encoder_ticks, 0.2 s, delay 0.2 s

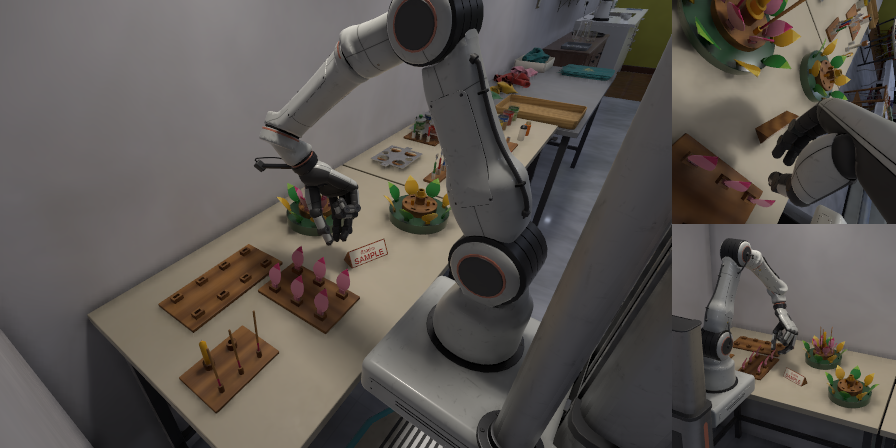R joints 2 21 110 -48 87 62, 461 -72 128, -45 26 -85, -1 -96 -29, 20, tips 21 46 176, 34 87 178, 9 87 178, -14 57 94, -30 56 85. Torso joints 551. Base. Camera -41 508 698, 53 -62 -57, -76 -65 -1
2068,2283,3301,1498,3033,2759,20,21,46,176,34,87,178,9,87,178,-14,57,94,-30,56,85,551,0,0,2048

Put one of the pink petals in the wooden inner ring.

2028,2304,3291,1508,3028,2722,20,22,46,176,34,87,178,9,87,178,-14,57,94,-29,55,85,551,0,0,2048
